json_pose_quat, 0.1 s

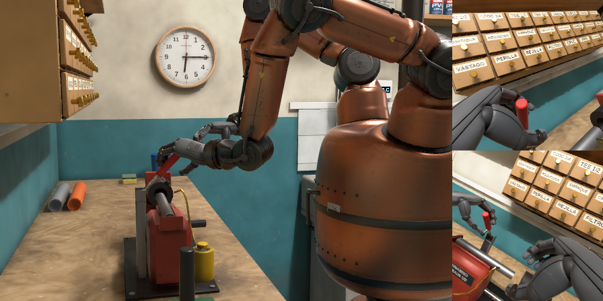R 430 -201 1133, 38 47 -80, 90 1 44, 44, tips 13 11 104, 17 67 105, 3 67 106, -11 68 102. L 540 -49 1124, 36 -68 -64, -77 17 -61, 33, tips 13 -17 104, 18 -62 105, 4 -63 105, -10 -66 102. Camera 665 1046 1301, -22 -97 -13, -98 22 0
{"right": {"position": [0.430, -0.201, 1.133], "rotation": [0.012, -0.627, -0.711, -0.319], "gripper": 0.044, "thumb": [0.013, 0.011, 0.104], "index": [0.017, 0.067, 0.105], "middle": [0.003, 0.067, 0.106], "ring": [-0.011, 0.068, 0.102]}, "left": {"position": [0.540, -0.049, 1.124], "rotation": [0.035, 0.486, -0.763, 0.425], "gripper": 0.033, "thumb": [0.013, -0.017, 0.104], "index": [0.018, -0.062, 0.105], "middle": [0.004, -0.063, 0.105], "ring": [-0.010, -0.066, 0.102]}}

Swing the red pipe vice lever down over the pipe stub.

{"right": {"position": [0.421, -0.207, 1.138], "rotation": [0.009, -0.626, -0.711, -0.320], "index": [0.017, 0.067, 0.106]}, "left": {"position": [0.525, -0.048, 1.093], "rotation": [-0.024, 0.452, -0.764, 0.460], "gripper": 0.032, "thumb": [0.013, -0.018, 0.104], "index": [0.018, -0.061, 0.105], "middle": [0.003, -0.061, 0.105], "ring": [-0.010, -0.059, 0.102]}}
